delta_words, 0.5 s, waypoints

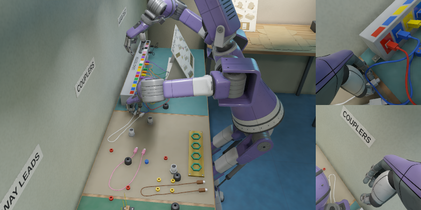R -105 564 1160, -2 100 0, -95 -1 -30, 23, tips 15 28 124, 24 66 125, 6 66 126, -10 40 66. L -133 950 1188, -1 100 -1, 93 0 -36, 10, tips 15 -34 125, 24 -60 126, 6 -59 126, -10 -40 66. Base. Camera 966, 0 60 80, 100 1 0

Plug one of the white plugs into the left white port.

Rt500499500i500500500m500501500r500500500 L left 1 up 1 near 4 close 10t501482494i498508497m499509496r500500494
